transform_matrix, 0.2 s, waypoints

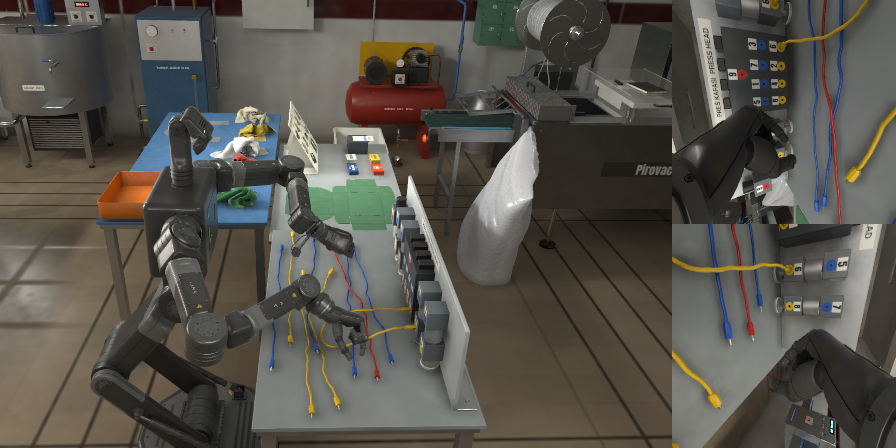R 498 -387 124, 26 -63 -73, 89 44 -6, 12, tips 15 27 125, 15 66 125, 6 44 75, -9 40 66, -21 39 60. L 500 123 123, 34 59 -73, -83 55 5, 12, tips 15 -28 125, 15 -66 126, 7 -43 75, -10 -40 66, -21 -39 59. Base. Camera 359 -1601 1181, 5 88 -48, 100 -5 3
right matrix: -0.363 0.895 0.260 0.498 0.641 0.442 -0.627 -0.387 -0.676 -0.061 -0.734 0.124; gripper: 0.012; thumb: 0.015 0.027 0.125; index: 0.015 0.066 0.125; middle: 0.006 0.044 0.075; ring: -0.009 0.040 0.066; little: -0.021 0.039 0.060
left matrix: -0.433 -0.834 0.342 0.500 -0.593 0.549 0.589 0.123 -0.679 0.052 -0.733 0.123; gripper: 0.012; thumb: 0.015 -0.028 0.125; index: 0.015 -0.066 0.126; middle: 0.007 -0.043 0.075; ring: -0.010 -0.040 0.066; little: -0.021 -0.039 0.059
base: 0.000 0.000 0.000

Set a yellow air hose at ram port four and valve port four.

right matrix: -0.259 0.955 0.145 0.466 0.688 0.288 -0.666 -0.426 -0.678 -0.072 -0.731 0.104; gripper: 0.013; thumb: 0.015 0.028 0.125; index: 0.015 0.066 0.126; middle: 0.006 0.044 0.073; ring: -0.010 0.040 0.066
left matrix: -0.352 -0.902 0.249 0.472 -0.648 0.427 0.631 0.164 -0.676 0.061 -0.735 0.103; thumb: 0.015 -0.027 0.124; index: 0.015 -0.067 0.126
base: 0.001 0.000 0.001
